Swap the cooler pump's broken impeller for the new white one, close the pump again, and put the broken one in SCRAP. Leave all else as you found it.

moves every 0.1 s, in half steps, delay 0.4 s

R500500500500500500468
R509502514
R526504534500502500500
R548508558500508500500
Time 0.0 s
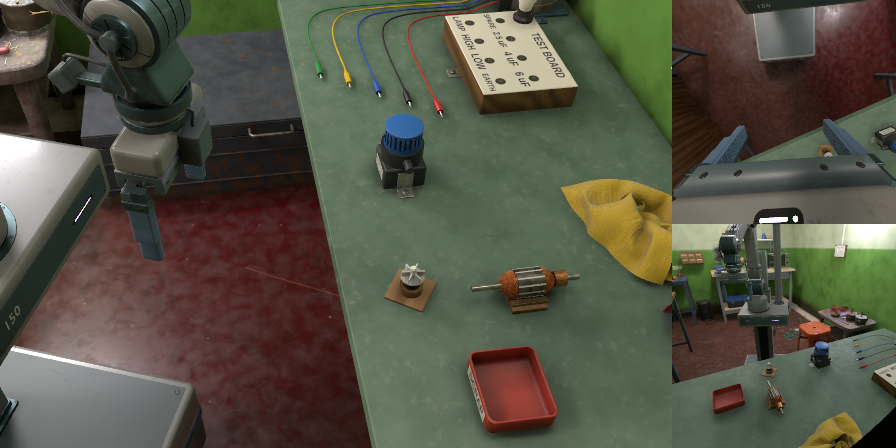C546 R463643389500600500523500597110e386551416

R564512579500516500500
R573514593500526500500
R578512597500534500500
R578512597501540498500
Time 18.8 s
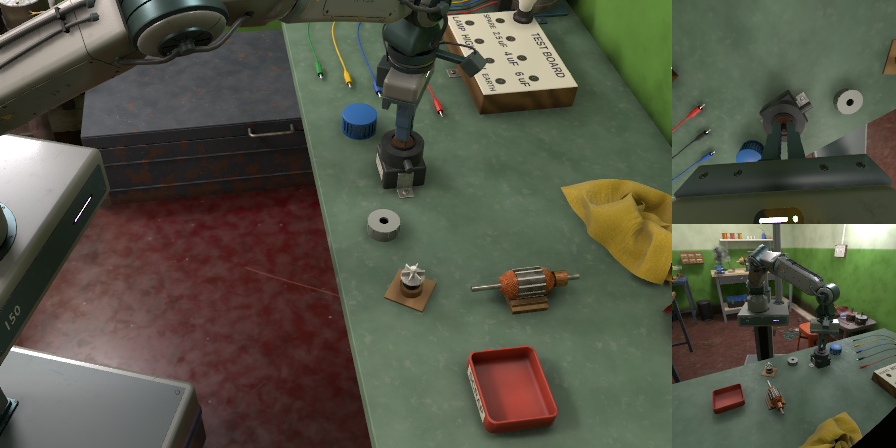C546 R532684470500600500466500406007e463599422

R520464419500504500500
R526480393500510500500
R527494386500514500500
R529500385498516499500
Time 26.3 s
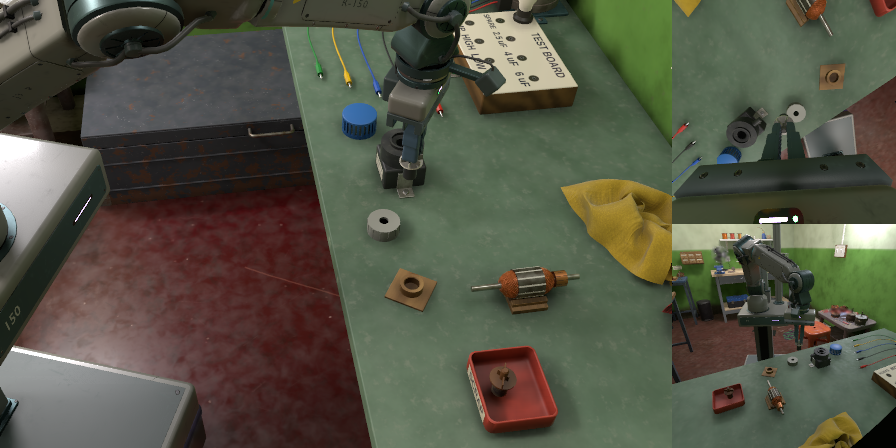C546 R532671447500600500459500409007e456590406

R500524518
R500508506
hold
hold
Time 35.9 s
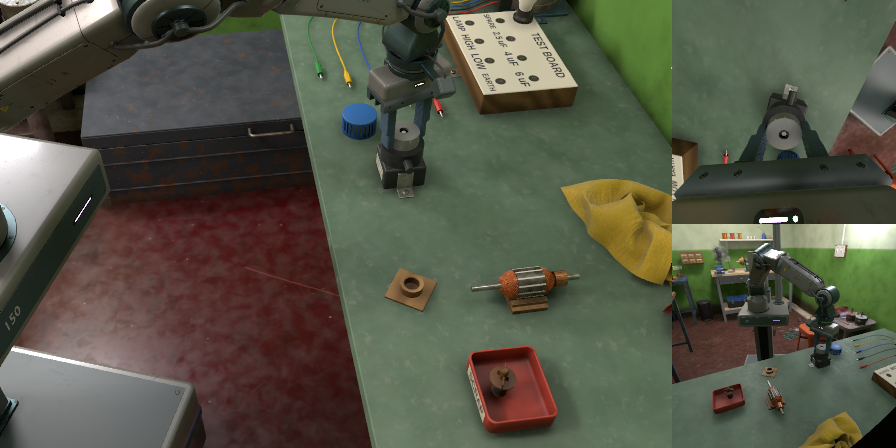C546 R532686470501600500408501460046e461598426

R498504499500614503500
R497504500502614504500
R497504500502614504500
R497504500502614504500
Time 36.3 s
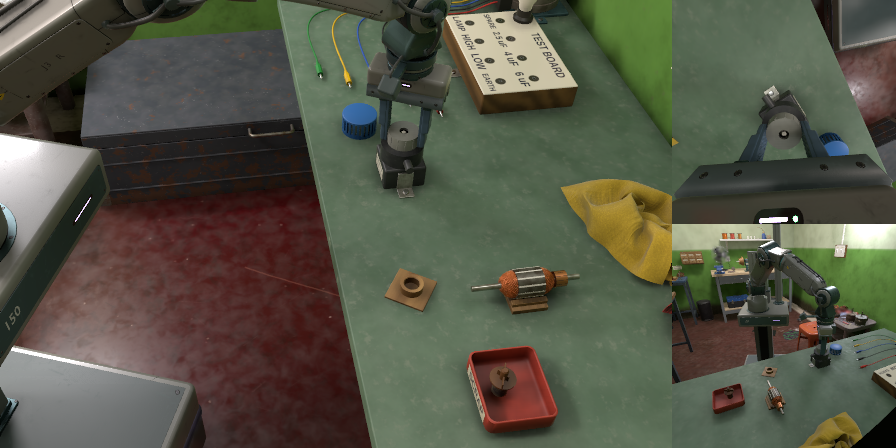C546 R532686470501600500409501542046e459595432

R497504500502614504500
R497504500503614503500
R497504500502614501500
R497504500502614501500
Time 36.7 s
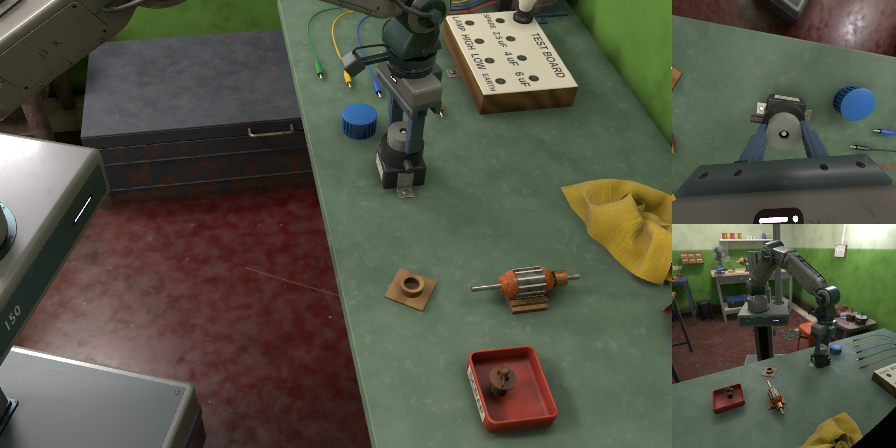C546 R532686470501600499470501595046e457594437

R497504500502614501500
R497504500502614501500
R497504500502616501500
R497504500502616501500
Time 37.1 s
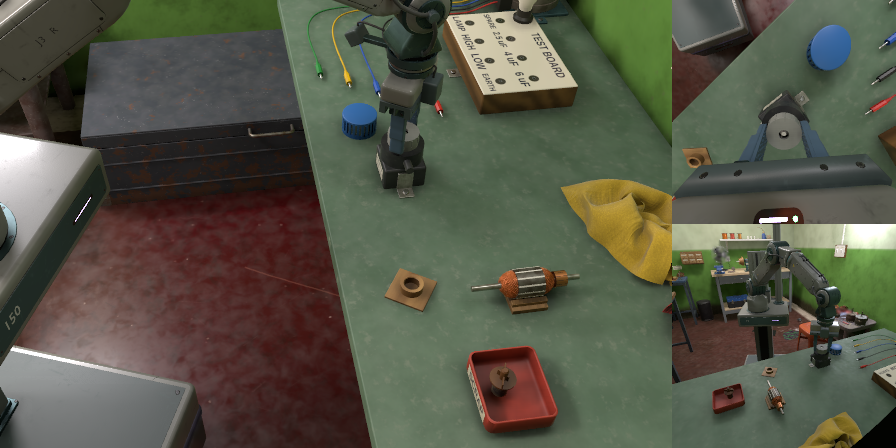C546 R532686470501600499551500586046e455593443

R498504499502614501500
R498504499502614501500
R498504499500614503500
R498504499500612503500
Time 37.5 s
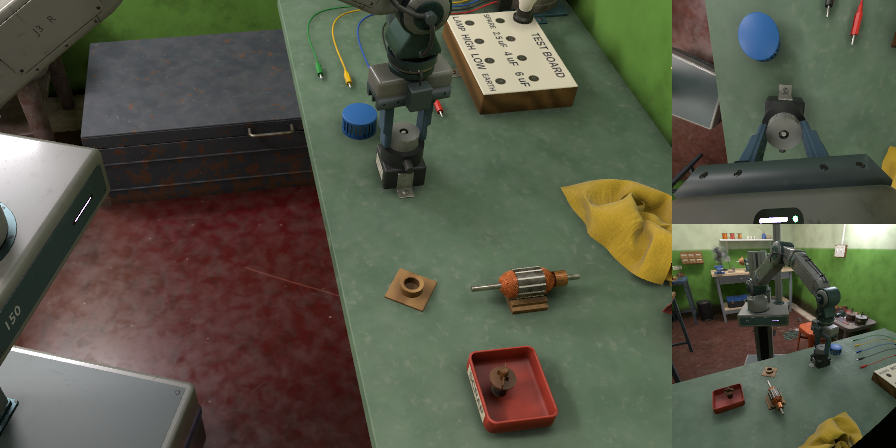C546 R532686470500600499598500520046e453594449

R498504499500600503500
R498504499500586503500
R500504500500566503500
R500504500500546503500
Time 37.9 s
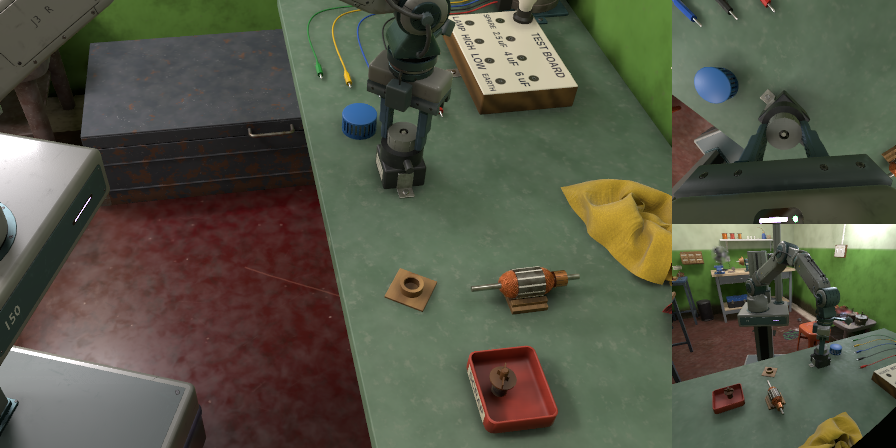C546 R532686470501600500581499441046e451595454

R500504500502526501500
hold
hold
R498504499502506501522
